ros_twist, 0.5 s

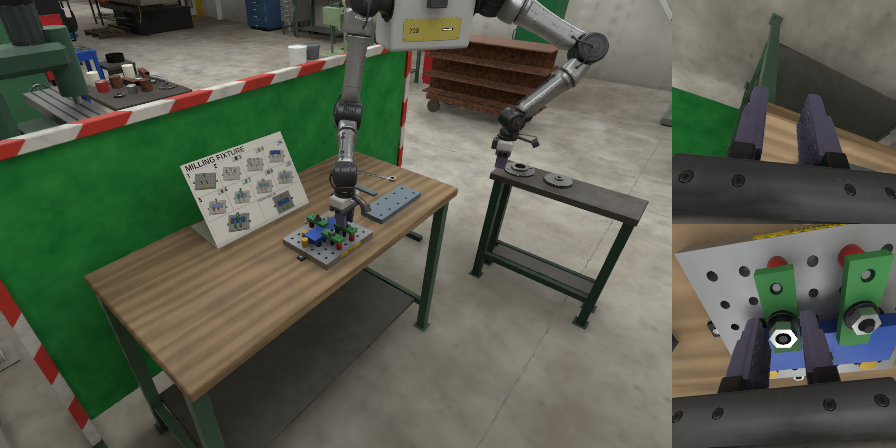R 415 -377 975, 1 -1 -100, 63 -78 1, 28. L 250 280 1040, 0 0 -100, 79 -62 0, 28. Base. Camera 1518 -625 1739, -81 16 -57, 20 98 -1

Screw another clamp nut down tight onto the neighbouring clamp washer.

right_twist: {linear: {x: 0.000, y: 0.000, z: 0.000}, angular: {x: -0.02, y: 0.00, z: 2.22}}
right_gripper: {position: 0.028}
left_twist: {linear: {x: 0.000, y: 0.000, z: 0.000}, angular: {x: 0.00, y: 0.00, z: 0.00}}
left_gripper: {position: 0.028}
cmd_vel: {linear: {x: 0.000, y: 0.000}, angular: {z: 0.000}}
